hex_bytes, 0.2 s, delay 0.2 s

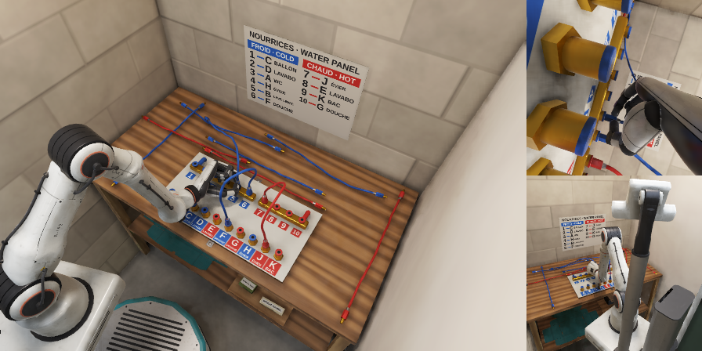R -91 1049 743, 91 38 16, -15 -7 99, 0, tips 22 51 154, 28 80 158, 9 63 89, -14 61 80, -31 59 72. Base. Camera 1124, 0 80 59, 100 0 0

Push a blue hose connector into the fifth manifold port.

7F58027C480D7FB806F918007EA8027F981D803800800800800800800800800800800800800
